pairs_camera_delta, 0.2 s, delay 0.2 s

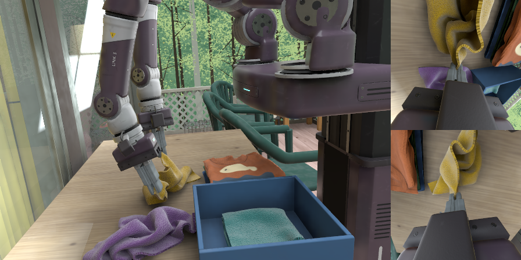R -98 64 864, 18 97 14, -91 22 -35, 4. L -95 136 717, 41 89 22, 91 -38 -16, 4. Base. Camera 373, -8 -96 -26

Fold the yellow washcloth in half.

R: position x=-11 y=-19 z=+13 rotation rx=+3.9 ry=+5.8 rz=+1.9 grip=-4 | L: position x=-8 y=-31 z=-5 rotation rx=+0.0 ry=-4.4 rz=+5.5 grip=-4 | base forward=+0 left=+0 turn_left=+0.0
